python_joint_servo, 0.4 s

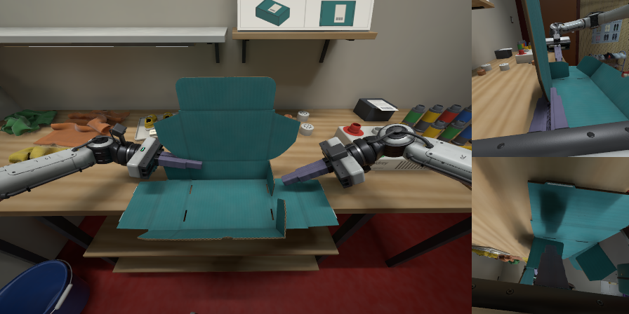R joints 80 51 -89 88 -40 62 -80, 475 -91 850, -12 83 -54, -99 -15 -1, 0. L joints 59 68 -74 92 -18 57 -94, 481 170 874, 14 -97 -20, -99 -15 6, 3. Torso joints 237. Base. Head 8 42. Camera 153 12 1213, 74 10 -67, 14 -99 0
right.servo_j([1.397, 0.895, -1.545, 1.541, -0.691, 1.083, -1.390])
right.gripper.move(0.000)
left.servo_j([1.032, 1.179, -1.295, 1.599, -0.308, 0.989, -1.641])
left.gripper.move(0.003)
torso.move(0.237)
base.move(0.000, 0.000, 0.000)
head.move(0.140, 0.732)

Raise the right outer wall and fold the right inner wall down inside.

right.servo_j([1.400, 0.894, -1.547, 1.541, -0.695, 1.087, -1.387])
right.gripper.move(0.001)
left.servo_j([1.037, 1.179, -1.297, 1.600, -0.317, 0.988, -1.638])
left.gripper.move(0.000)
